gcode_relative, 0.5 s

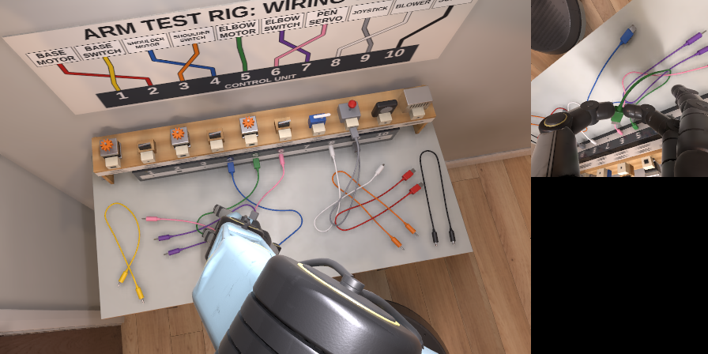R 533 327 136, 19 -10 -98, 65 76 4, 11, tips 0 -19 157, 30 94 176, 0 15 159, -30 94 176. Base. Camera 362 338 1157, 28 -8 -96, -27 -96 0

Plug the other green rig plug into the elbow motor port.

G91 G1 X98.0 Y-33.4 Z27.7 A-0.9 B-0.7 C30.0 S0.0
